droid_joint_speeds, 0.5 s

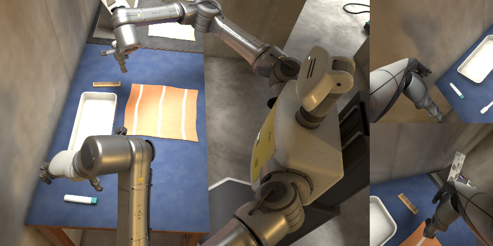R joints 84 52 -64 81 -123 104 -87, 714 -244 153, -2 0 -100, 59 -81 -1, 28, tips 15 20 123, 17 80 123, 7 47 80, -11 43 71. L joints 56 60 -16 124 65 -110 54, 603 303 281, 0 0 -100, -100 0 0, 104, tips 9 10 133, 25 -112 135, 6 -113 135, -11 -113 131. Torso joints 604. Base. Camera 327 561 980, 6 -59 -80, -96 -24 10

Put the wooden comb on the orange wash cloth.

[-0.03, -0.28, -0.06, -0.62, -0.13, -0.04, 0.15, 0.73, 0.000, -0.003, -0.004, -0.003, 0.010, 0.003, 0.000, 0.000, 0.000, 0.000, 0.000, 0.000, 0.00, 0.00, 0.00, 0.00, 0.00, 0.00, 0.00, 0.00, 0.000, 0.000, 0.000, 0.000, 0.000, 0.000, 0.000, 0.000, 0.000, 0.000, 0.000, 0.000, 0.000, 0.000, 0.000, 0.000]
